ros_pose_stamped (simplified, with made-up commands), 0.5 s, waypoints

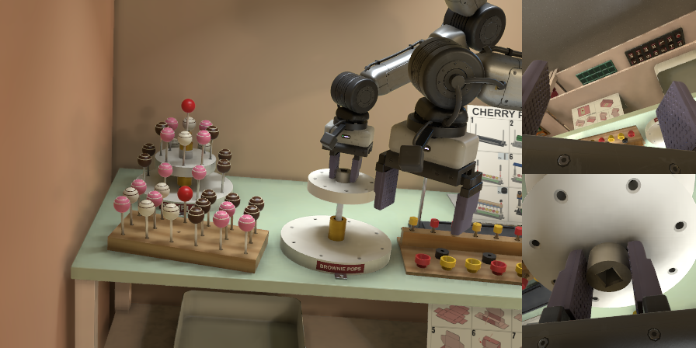R 55 -294 179, 0 0 -100, 30 -95 0, 33. L 561 100 366, 0 0 -100, 0 -100 0, 94. Base. Camera 1417 456 724, -77 -54 -34, -60 80 8
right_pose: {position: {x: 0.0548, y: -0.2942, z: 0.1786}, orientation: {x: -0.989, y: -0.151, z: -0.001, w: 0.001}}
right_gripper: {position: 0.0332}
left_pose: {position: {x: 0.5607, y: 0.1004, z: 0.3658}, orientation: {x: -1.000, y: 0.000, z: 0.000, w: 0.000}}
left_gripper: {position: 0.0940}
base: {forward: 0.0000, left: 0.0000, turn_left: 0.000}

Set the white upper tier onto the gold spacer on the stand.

right_pose: {position: {x: 0.0537, y: -0.2952, z: 0.1404}, orientation: {x: -0.989, y: -0.151, z: -0.001, w: 0.001}}
right_gripper: {position: 0.0233}
left_pose: {position: {x: 0.5607, y: 0.1003, z: 0.3658}, orientation: {x: -1.000, y: 0.000, z: 0.000, w: 0.000}}
